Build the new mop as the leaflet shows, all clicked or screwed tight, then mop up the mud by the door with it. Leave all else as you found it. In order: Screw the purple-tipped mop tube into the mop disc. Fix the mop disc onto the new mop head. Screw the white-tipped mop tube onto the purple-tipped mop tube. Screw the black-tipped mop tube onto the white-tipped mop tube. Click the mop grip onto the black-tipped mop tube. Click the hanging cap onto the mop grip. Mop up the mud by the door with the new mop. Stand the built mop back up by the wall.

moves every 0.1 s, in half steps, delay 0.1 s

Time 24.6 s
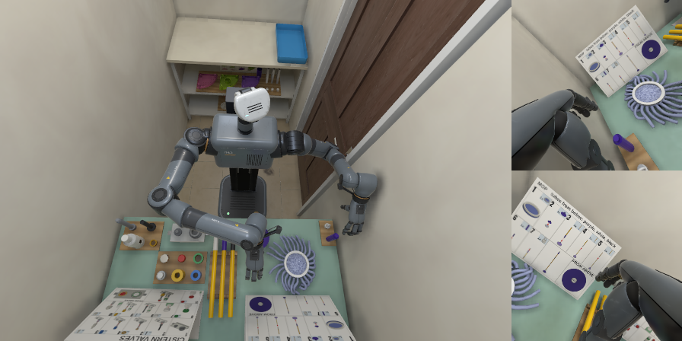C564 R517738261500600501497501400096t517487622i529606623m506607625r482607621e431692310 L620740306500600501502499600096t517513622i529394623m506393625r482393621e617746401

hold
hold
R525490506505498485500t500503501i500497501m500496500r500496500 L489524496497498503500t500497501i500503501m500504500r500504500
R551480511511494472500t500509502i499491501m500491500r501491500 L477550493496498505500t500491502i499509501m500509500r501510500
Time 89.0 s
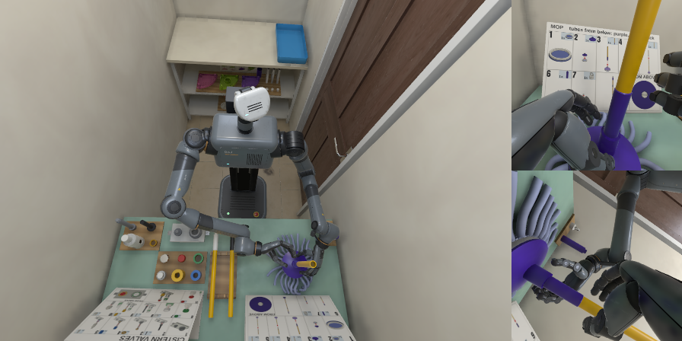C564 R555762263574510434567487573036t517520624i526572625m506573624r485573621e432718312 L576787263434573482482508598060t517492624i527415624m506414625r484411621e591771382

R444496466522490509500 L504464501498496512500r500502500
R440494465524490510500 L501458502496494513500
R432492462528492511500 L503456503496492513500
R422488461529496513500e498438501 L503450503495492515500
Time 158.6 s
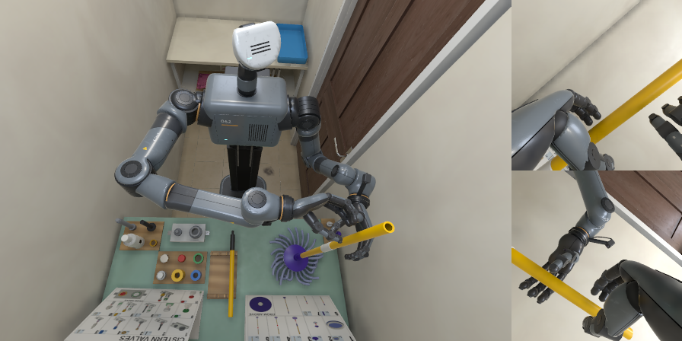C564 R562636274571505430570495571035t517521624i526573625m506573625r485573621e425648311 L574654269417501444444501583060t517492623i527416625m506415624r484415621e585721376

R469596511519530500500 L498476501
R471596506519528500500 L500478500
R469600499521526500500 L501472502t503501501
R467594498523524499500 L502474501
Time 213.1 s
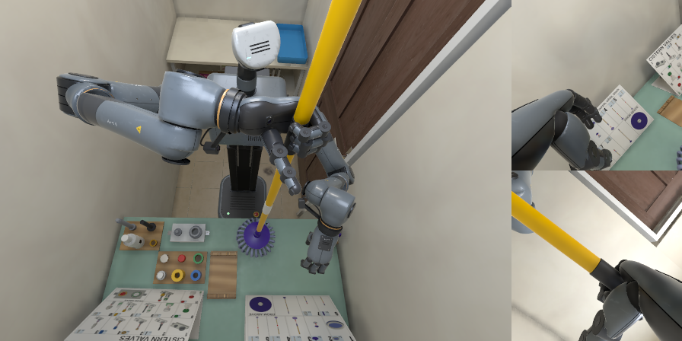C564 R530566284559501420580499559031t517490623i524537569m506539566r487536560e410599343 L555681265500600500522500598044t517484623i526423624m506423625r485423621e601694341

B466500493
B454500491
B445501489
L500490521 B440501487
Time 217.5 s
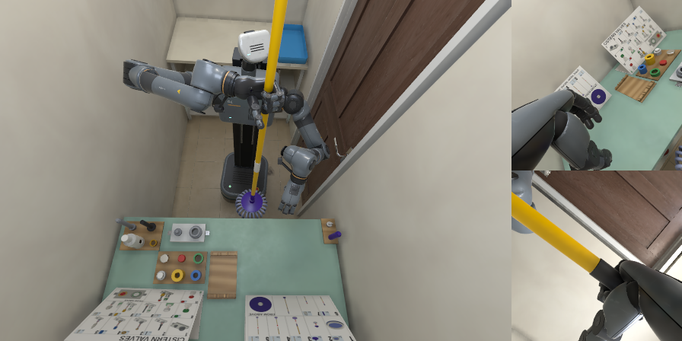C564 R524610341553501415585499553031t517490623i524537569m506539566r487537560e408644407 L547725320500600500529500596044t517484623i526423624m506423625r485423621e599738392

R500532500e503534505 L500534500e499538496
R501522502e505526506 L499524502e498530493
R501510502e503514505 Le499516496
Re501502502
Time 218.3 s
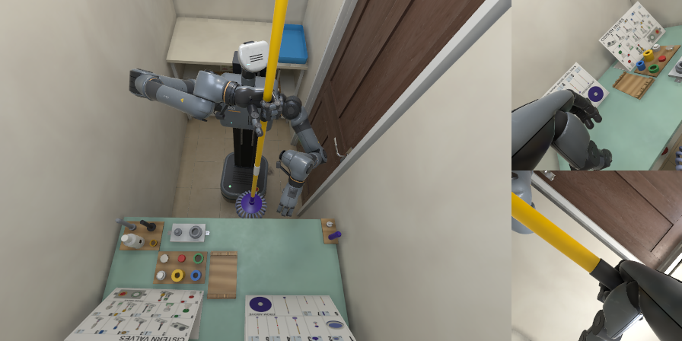C564 R524616341553501415585499553031t517490623i524538569m506539566r487537560e409650407 L547731320500600500529500596044t517484623i526423624m506423625r485423621e599744391

R499498502
hold
hold
hold
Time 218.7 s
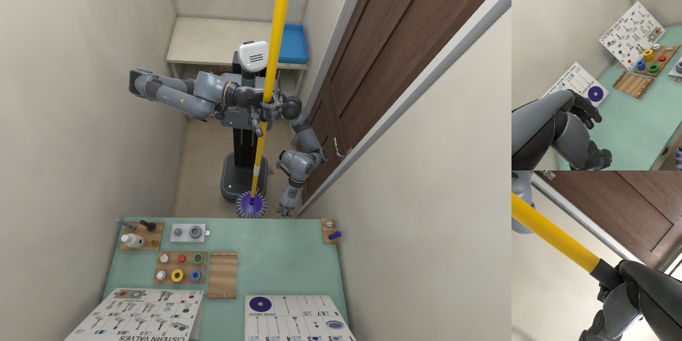C564 R524616341553501415585499553031t517490623i524537569m506539566r487537560e409650407 L547731320500600500529500596044t517484623i526423624m506423625r485423621e599744391

hold
hold
R499506502 L501500502498502501500
R497544503502506501500 L498498506491510508500
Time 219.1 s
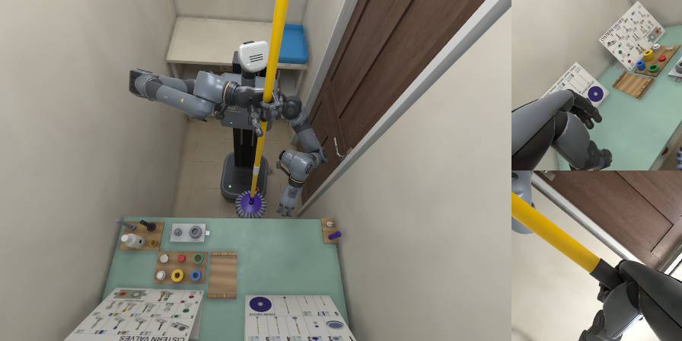C564 R524616341553501415585499553031t517490623i524537569m506539566r487537560e408650407 L547731320500600499529500596044t517484623i526423624m506423625r485423621e599745391

R493586504502512501500 L496494507485518514500
R493606504502516501500 L495494509480522519500
R493608504502516501500 L497498510480522519500
R493610502501516502500 L499500510480522519500
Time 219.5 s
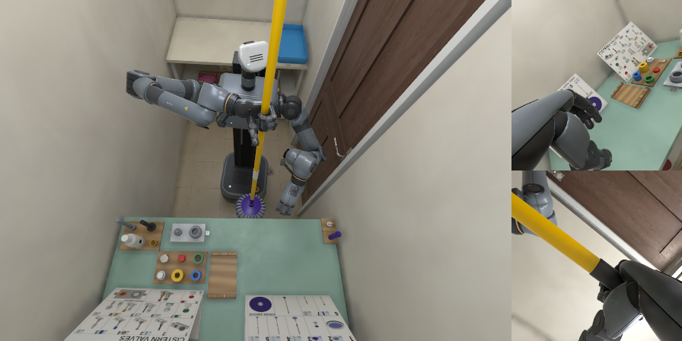C564 R522634341545500411589499545031t517490623i524537569m506539566r487537560e402654410 L546730321488599488541515590044t517484623i526423624m506423625r485423621e600751399

R493610502501516502500 L501504511479522521500
R493608502502514501500 L501510511479520521500
R493606502502514501500 L501518511477518520500
R493608502501516502500 L502534507476516518500
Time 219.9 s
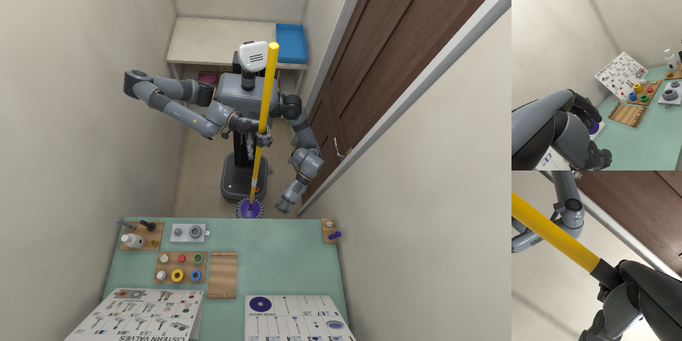C564 R521655341536500407593499536031t517490623i524537569m506539566r487537560e400656411 L546731322473594478550533580044t517484623i526423624m506423625r485423621e598758407

R493608502501516502500 L505552504473512515500
R493608502502516501500 L513572500470504510500
R493608502504516501500 L518588495468496503500
R494608500504516501500 L526592489470490495500e463528587
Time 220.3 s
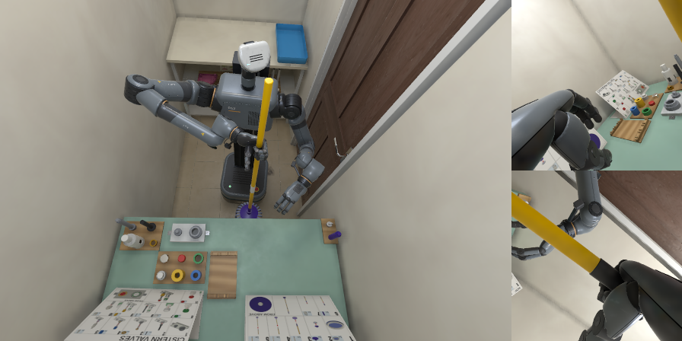C564 R519682341523500403597499523031t517490623i524537569m506539566r487537560e402660405 L547744322461583460551556566044t517484623i526423624m506423625r485423621e592768430

R494608500502516501500 L534588483474484488500
R494608500502516501500 L547582477480476483500
R493608502502516501500e533546441 L556572475484472483500
R493608502502516501500e539554441 L565556474491472483500
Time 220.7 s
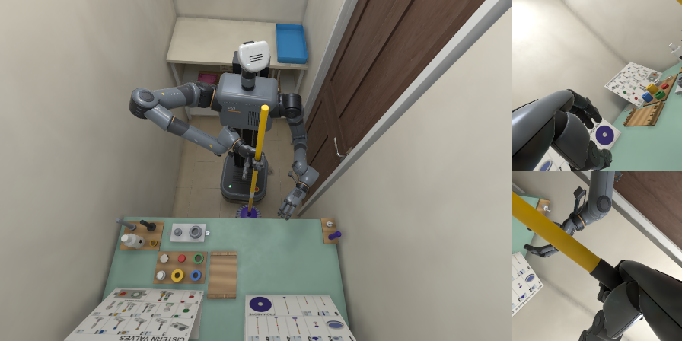C564 R517706341512500401599499512031t517490623i524537569m506539566r487537560e408669392 L556762317476577441547562562044t517484623i526423624m506423625r485423621e585772442

R494606500502516501500e542560444 L573544474497470482500
R494606500502516501500e543568448 L579532474503468484500
R494608500502516501500e546574453 L582522473509468486500
R494608500502516501500e546578460 L586512472514470488500
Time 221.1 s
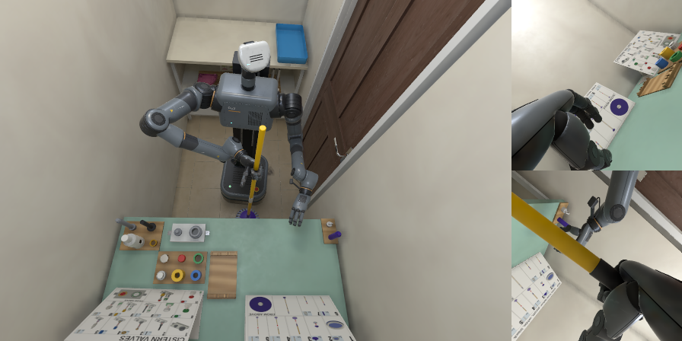C564 R515730340500500400600499500031t517490623i524537569m506539566r487537560e417684381 L573771312498578438540558571044t517484623i526423624m506423625r485423621e579774441

R494608500502516501500e543588469 L588504473519472487500
R493606502502516501500e539588474 L589498475522474488500
R493608502502516501500e540590485 L589494477524476491500
R496606501502514501500e538588493 L589488477526478491500
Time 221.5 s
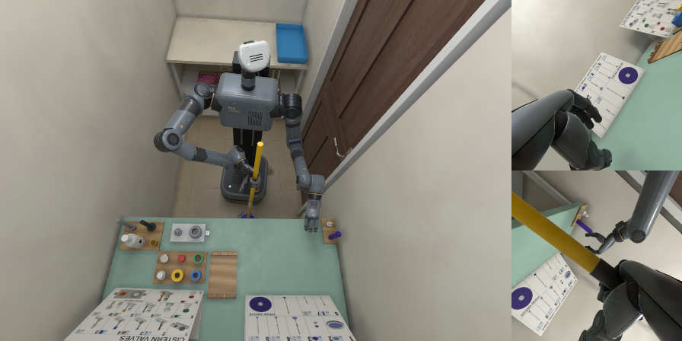C564 R513754340488499401599500488031t517490623i524537569m506539566r487537560e426703375 L593772306517586451529543585044t517484623i526423624m506423625r485423621e581772429

R496606501504514499500e538584499 L588486479530480492500
R496596501502512499500e532576506 L588484479531482495500
R496588501502508501500e526568510 L587484481533486495500
R498578501e522554511 L587482481533488495500
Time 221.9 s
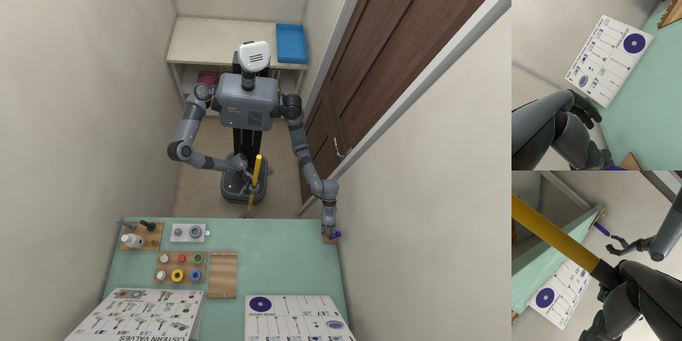C564 R512776340478499402598499478031t517490623i524537569m506539566r487537560e433720376 L612770302526593474518522596044t517484623i526423624m506423625r485423621e590765414

R499566502e518542510 L579484482530490497500
R499538502e513524506 L549490490519492500500
L518494497
R499498502
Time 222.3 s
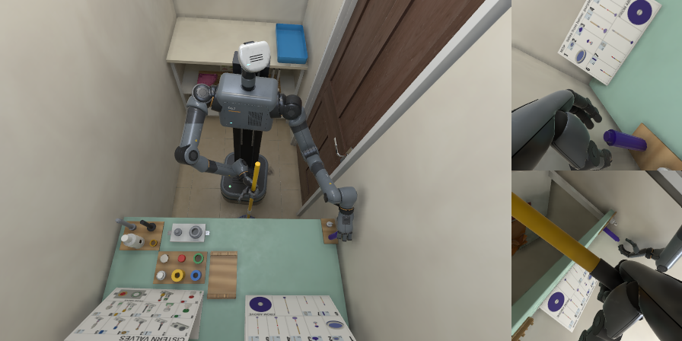C564 R512788340477499403597500477031t517490623i524538569m506539566r487537560e436726377 L626768300528596493512504599044t517484623i526423624m506423625r485423621e595758404

hold
R499498502504500499500
R500500500
R500504500
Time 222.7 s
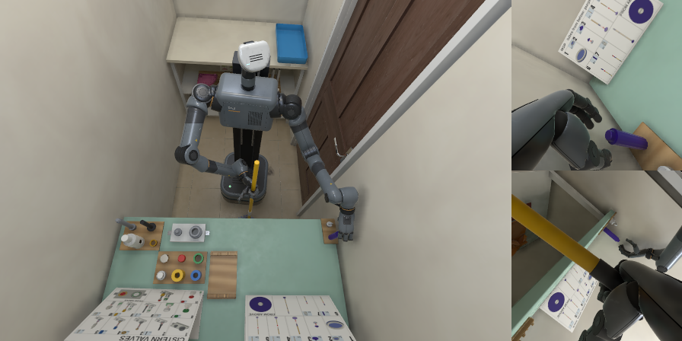C564 R512788340478500403597500478031t517490623i524538569m506539566r487536560e435726377 L626768300528596493512504599044t517484623i526423624m506423625r485423621e596758404

R499508502502500499500
R499510502
R499510502
R500510500
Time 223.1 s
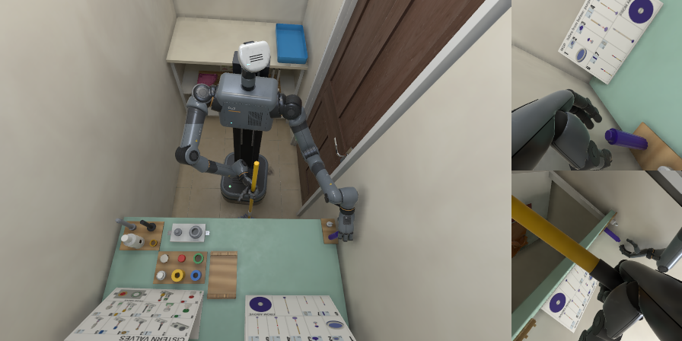C564 R512789340477500403597499477031t517490623i524538569m506539566r487536560e436727378 L626768300529596493512504599044t517484623i526423624m506423625r485423621e596758404

R500510500
R499510502
R499510502
R500510500
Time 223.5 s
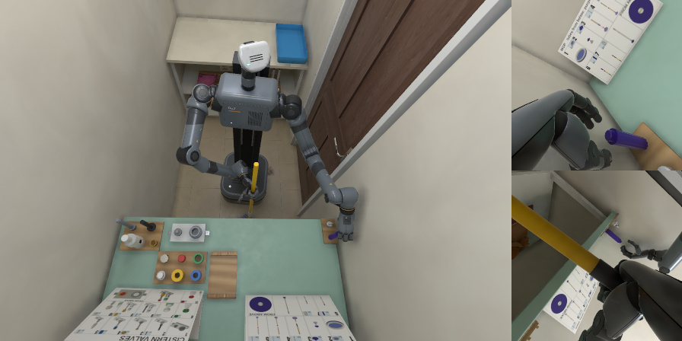C564 R512792340477500403597499477031t517490623i524538569m506539566r487536560e437730379 L626768300529596493512504599044t517484623i526423624m506423625r485423621e596758404

R502510501e495516509
R501510502e490520512
R499510502e491516510
R499498502e501498498
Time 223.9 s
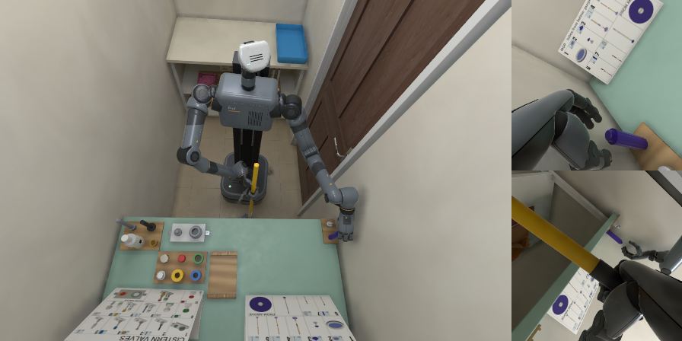C564 R512794340477500403597499477031t517490623i524538569m506539566r487536560e436732380 L626768300529596493512504599044t517484623i526423624m506423625r485423621e596758404

hold
Ri500503496m500502497r500502498
Rm500503496
hold
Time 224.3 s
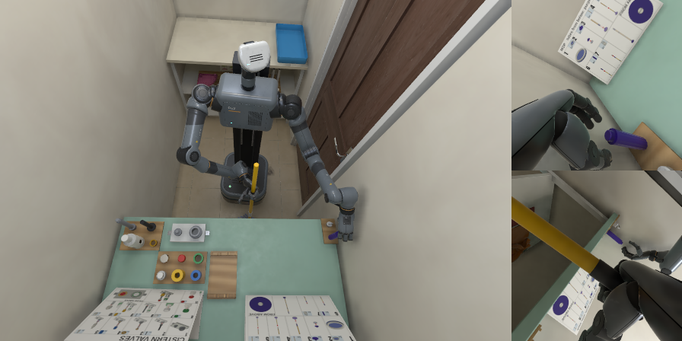C564 R512794340477501403597499477032t517490623i524538568m506539566r487536560e436732380 L626768300528596493512504599044t517484623i526423624m506423625r485423621e596758404

Ri500503496
Rm500503495
L501510498
L502538494
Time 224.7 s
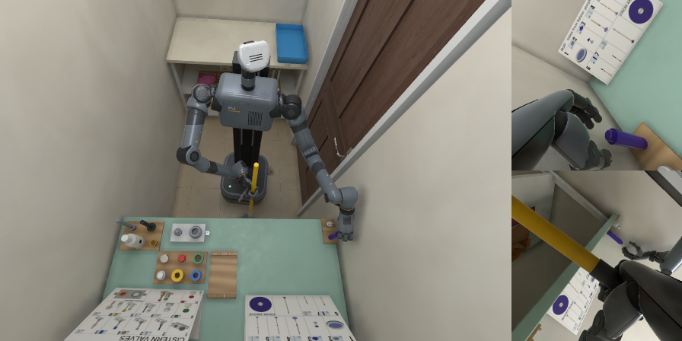C564 R512794340477500403597500477032t517490623i524539567m506539566r487536560e436732380 L626768300529596493512504599044t517484623i526423624m506423625r485423621e595758404

L500560492
R498500499 L499560496
L498550499
L500538500
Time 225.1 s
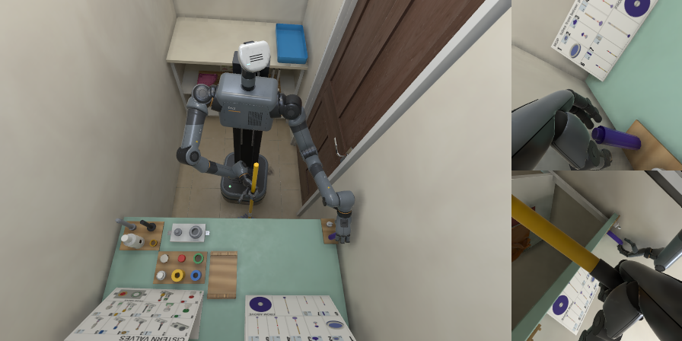C564 R512794340478500403597500478032t517490623i524539567m506539566r487536560e435732380 L626779299528596493512504599044t517484623i526423624m506423625r485423621e594760406

L500522500
L500508500
hold
hold
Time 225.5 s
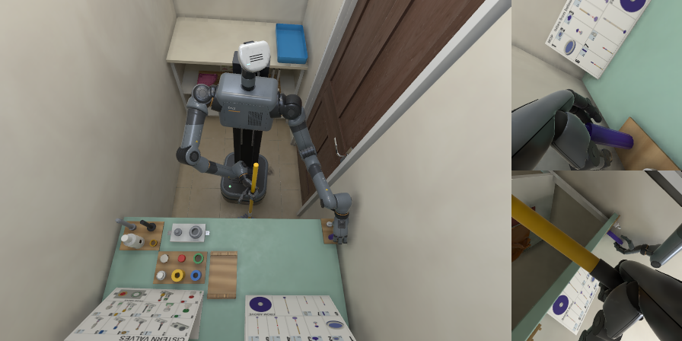C564 R512794340478500403597500478032t517490623i524539567m506539566r487536560e435732380 L626784299528596493512504599044t517484623i526423624m506423625r485423621e593761407

hold
hold
hold
L502500499
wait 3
Lt500496500i500504500m500504500r500504500
Lt500495500m500505500r500505500
